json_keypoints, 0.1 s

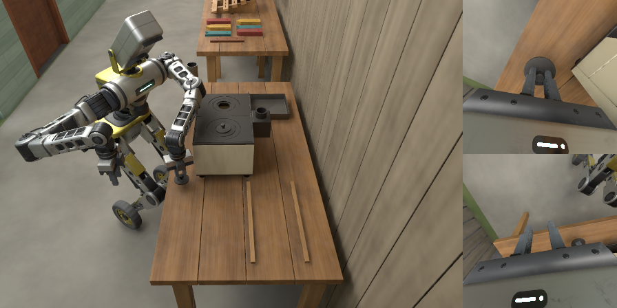R 331 -400 198, -1 0 -100, -55 84 0, 31. L 425 -173 58, 0 0 -100, 57 82 0, 17. Base. Camera 1127 -850 1065, -40 61 -68, 84 55 -1
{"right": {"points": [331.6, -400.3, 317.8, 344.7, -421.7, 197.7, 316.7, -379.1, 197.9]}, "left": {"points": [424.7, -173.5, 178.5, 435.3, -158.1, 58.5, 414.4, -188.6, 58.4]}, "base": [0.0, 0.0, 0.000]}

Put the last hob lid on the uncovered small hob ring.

{"right": {"points": [331.2, -400.1, 317.8, 344.4, -421.5, 197.8, 316.3, -378.9, 197.9]}, "left": {"points": [425.5, -173.6, 236.9, 431.1, -164.9, 116.9, 419.8, -181.4, 116.9]}, "base": [0.1, 0.0, 0.000]}
